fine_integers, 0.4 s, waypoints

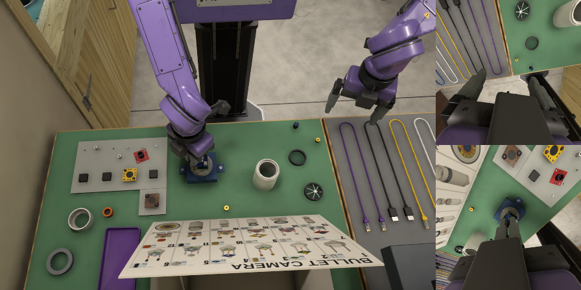R 506 -125 115, 0 0 -100, -71 -71 0, 8. L 440 253 174, 0 0 -100, -39 -92 0, 94. Base. Camera 833 -86 796, -46 3 -89, 6 100 0
50627,-12529,11508,29031,-11986,67,813,44031,25251,17409,-30771,6168,-33,9400,0,0,0

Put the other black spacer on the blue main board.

50781,-12621,11302,29032,-11991,67,690,44032,25237,17420,-30769,6167,-34,9400,-5,0,-4
